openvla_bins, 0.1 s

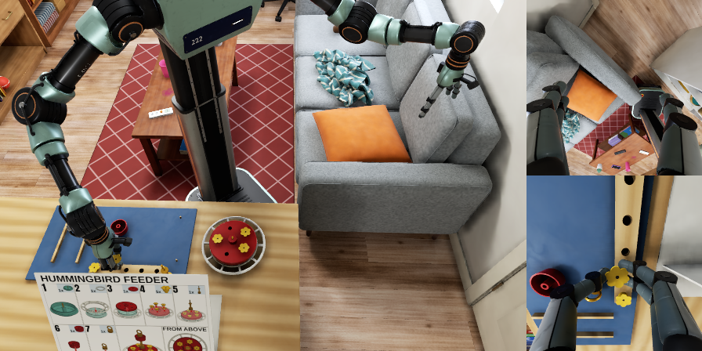R -444 253 1135, 3 60 80, 1 80 -60, 11, tips 0 -13 143, 12 14 145, -12 15 145. L 559 -232 1195, 3 59 80, -79 51 -35, 126, tips 0 75 145, 12 -74 147, -12 -74 147. Base. Camera 1111, -3 -60 -80

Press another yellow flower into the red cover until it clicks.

144 120 130 128 120 117 0 128 128 128 128 128 128 128 128 128 128 128 128 128 128 128 255 128 128 128 128 128 128 128 128 128 128 128 128
